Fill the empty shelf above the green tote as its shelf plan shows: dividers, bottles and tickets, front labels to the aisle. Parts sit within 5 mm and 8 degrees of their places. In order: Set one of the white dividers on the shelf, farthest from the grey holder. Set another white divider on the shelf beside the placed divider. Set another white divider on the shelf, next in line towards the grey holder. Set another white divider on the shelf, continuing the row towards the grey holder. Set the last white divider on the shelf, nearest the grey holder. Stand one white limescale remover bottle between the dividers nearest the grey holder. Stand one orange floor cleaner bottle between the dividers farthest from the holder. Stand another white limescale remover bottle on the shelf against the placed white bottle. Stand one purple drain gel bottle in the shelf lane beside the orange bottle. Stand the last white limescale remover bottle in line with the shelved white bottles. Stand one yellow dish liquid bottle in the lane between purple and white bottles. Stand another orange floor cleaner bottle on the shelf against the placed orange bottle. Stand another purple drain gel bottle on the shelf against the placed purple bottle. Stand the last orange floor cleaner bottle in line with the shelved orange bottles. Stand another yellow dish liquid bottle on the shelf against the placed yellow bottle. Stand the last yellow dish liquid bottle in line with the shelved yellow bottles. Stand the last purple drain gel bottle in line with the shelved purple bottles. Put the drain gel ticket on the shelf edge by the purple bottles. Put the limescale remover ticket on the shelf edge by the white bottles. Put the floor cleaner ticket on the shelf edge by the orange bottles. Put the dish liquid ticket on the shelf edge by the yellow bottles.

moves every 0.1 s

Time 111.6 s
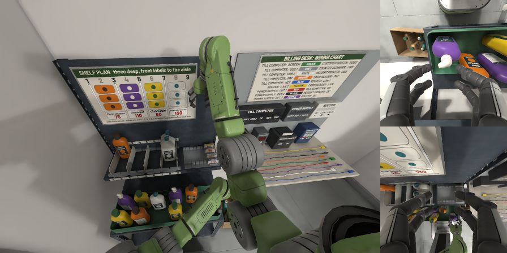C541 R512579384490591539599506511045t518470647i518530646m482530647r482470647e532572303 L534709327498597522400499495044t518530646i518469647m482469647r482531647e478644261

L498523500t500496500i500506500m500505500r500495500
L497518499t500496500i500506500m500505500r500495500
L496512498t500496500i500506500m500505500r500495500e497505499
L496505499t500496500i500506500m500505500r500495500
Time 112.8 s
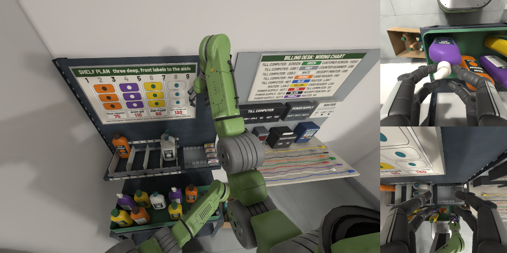C541 R512578384490591539599507511045t518470647i518530646m482530647r482470647e532571303 L532716327499597522400500495025t518522647i518480647m482487647r482513647e477644261

Lm500505500r500495500
Lm500505500r500495500
Lm500505500r500495500
Lm500505500r500495500
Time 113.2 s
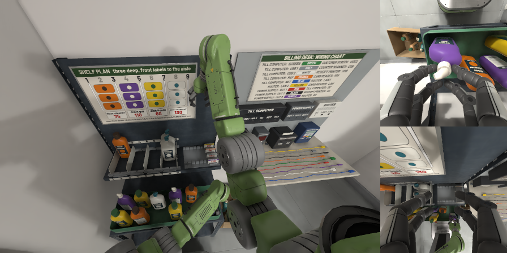C541 R512578384490591539599507511045t518470647i518530646m482530647r482470647e532571303 L532716327499597522400500495025t518522647i518480647m482492647r482508647e477644261

Lt500496499i500506498m500505498r500495498
Lt500487496i500519493m500516491r500483491
Lt500479491i500530485m500527482r500473482
Lt500477489i500533482m500530480r500470479
Lt500477489i500534482r500470480
hold
Lt500478490
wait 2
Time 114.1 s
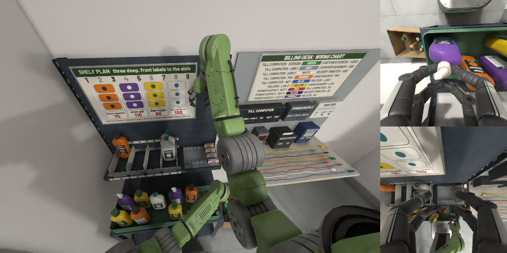C541 R512578384490591539599507511045t518470647i518530646m482530647r482470647e532571303 L532716327498597522400500495020t518519646i518483646m482495645r482505645e477644261

L500497499
L500495499
L500488499
L499478499
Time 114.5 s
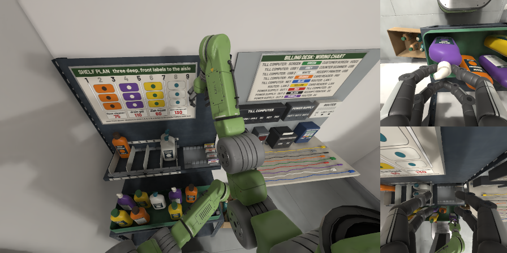C541 R512578384490591539599507511045t518470647i518530646m482530647r482470647e532571303 L532713327498597523400500495020t519519646i518483646m482495645r482505645e477645260

L495466499
L490455500
L482448501
L475445502499499500500
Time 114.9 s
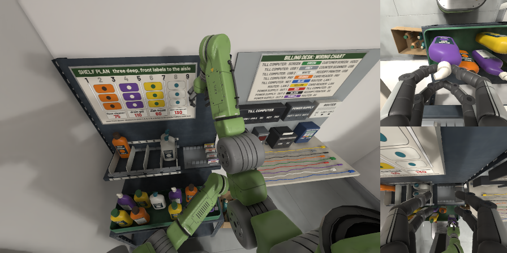C541 R512578384490591539599507511045t518470647i518530646m482530647r482470647e532571303 L527695328499597523400500495020t519519646i518483646m482495645r482505645e474646259

L467444503
L461445504
L458448506
L456451508498500501500
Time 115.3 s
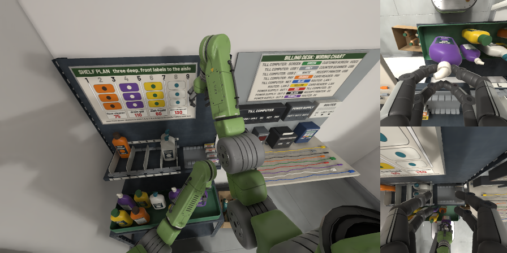C541 R512578384490591539599507511045t518470647i518530646m482530647r482470647e532571303 L511673330500597522400501495020t519519646i518483646m482495645r482505645e469645259

L455452510
L455453512499499501500
L455455514
L454456516500499501500
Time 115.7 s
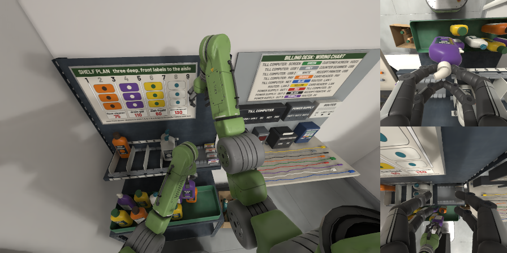C541 R512578384490591539599507511045t518470647i518530646m482530647r482470647e532571303 L495657334500598521400501494020t519519646i518483646m482495645r482505645e464637263

L453456518
L453456520501499501500
L454457521
L454458523
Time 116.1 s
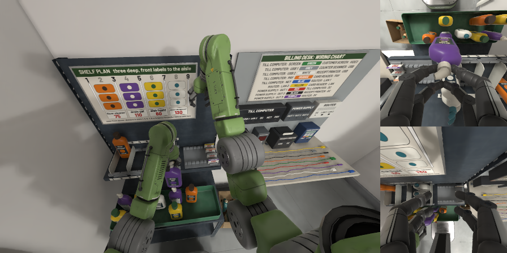C541 R512578384490591539599506511045t518470647i518530646m482530647r482470647e533571303 L475640343499598522400501494020t519519646i518483646m482495645r482505645e458621267

L454460524501499501500
L454462526
L453466528
L453470531500499501500
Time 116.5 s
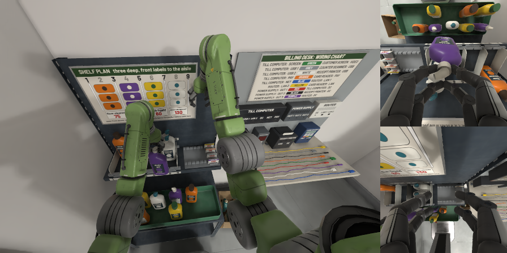C541 R512578384490591539599506511045t518470647i518530646m482530647r482470647e533571303 L453624356499598522400500493020t519519646i518483646m482495645r482505645e452607276

L452476534
L453481538
L453488541501499500500
L453493543501498500500
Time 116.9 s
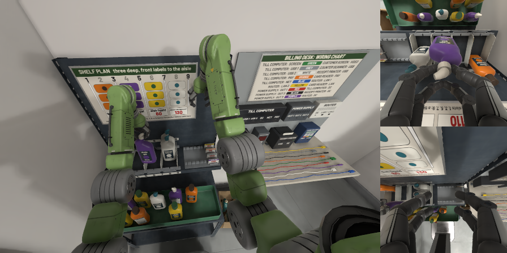C541 R512578384490591539599506511045t518470647i518530646m482530647r482470647e533571302 L433618373499598521400500491020t518519646i518483646m482495645r482505645e443598292

L455498543
L458500542502499501500
L463502538
L469502532
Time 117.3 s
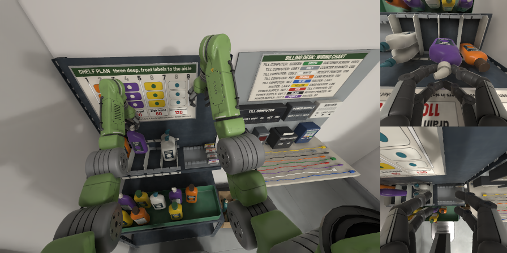C541 R512578384490591539599506511045t518470647i518530646m482530647r482470647e533571302 L417620388498598520400500490020t518519646i518483646m482495645r482505645e434592307

L478501522503499500500
L486499514
L494498507
L499497503
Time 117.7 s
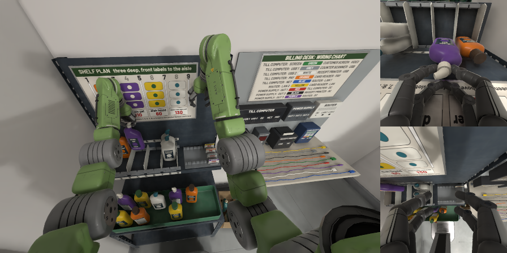C541 R512578384490591539599506511045t518470647i518530646m482530647r482470647e533571302 L410621396499598522401501490020t518519646i518483646m482495645r482505645e429586311

hold
L503497498
hold
hold
